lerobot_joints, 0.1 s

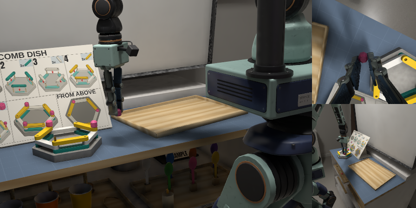R joints -35 36 5 113 -7 32 6, 378 284 116, 0 -1 -100, -63 78 -1, 18. Torso joints 371. Base. Camera -672 683 416, 86 -43 -26, -46 -89 -4
{"j1.pos": -35.3, "j2.pos": 36.2, "j3.pos": 5.1, "j4.pos": 112.5, "j5.pos": -6.7, "j6.pos": 31.8, "j7.pos": 6.5, "grip.pos": 13, "t1.pos": 371.0, "forward.pos": 0.0, "left.pos": 0.0, "turn_left.pos": 0.0}

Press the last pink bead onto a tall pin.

{"j1.pos": -38.4, "j2.pos": 39.5, "j3.pos": 7.4, "j4.pos": 106.1, "j5.pos": -8.0, "j6.pos": 34.8, "j7.pos": 5.0, "grip.pos": 0, "t1.pos": 371.0, "forward.pos": 0.0, "left.pos": 0.0, "turn_left.pos": 0.0}
